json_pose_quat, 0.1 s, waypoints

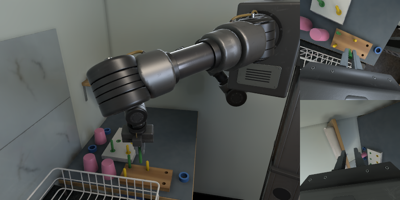R 521 -155 1172, 83 27 -50, -47 -15 -87, 25. L 387 350 994, 11 -20 -97, -88 -47 0, 11. Base. Camera -3 888 1531, 48 -76 -44, -86 -52 -3
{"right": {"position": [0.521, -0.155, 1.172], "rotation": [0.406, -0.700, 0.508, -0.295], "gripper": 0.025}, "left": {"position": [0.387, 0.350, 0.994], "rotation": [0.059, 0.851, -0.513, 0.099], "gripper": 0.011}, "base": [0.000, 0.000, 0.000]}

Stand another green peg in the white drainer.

{"right": {"position": [0.522, -0.156, 1.172], "rotation": [0.405, -0.700, 0.508, -0.294]}, "left": {"position": [0.444, 0.315, 1.004], "rotation": [0.059, 0.851, -0.513, 0.097], "gripper": 0.000}}
